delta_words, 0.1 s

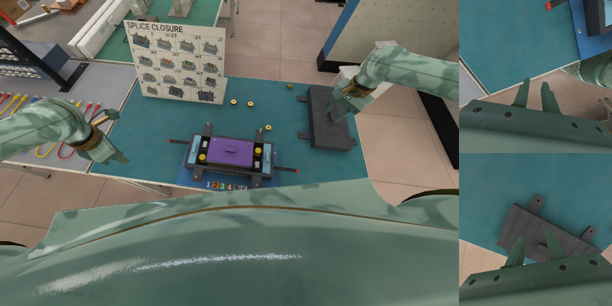R 395 478 370, -1 100 0, -55 -1 84, 39. L -357 468 191, 1 100 1, 72 0 -69, 24. Base. Camera 615, 0 92 40, 100 0 0

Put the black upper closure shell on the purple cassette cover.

R right 21 down 1 away 25 ccw 17 L right 0
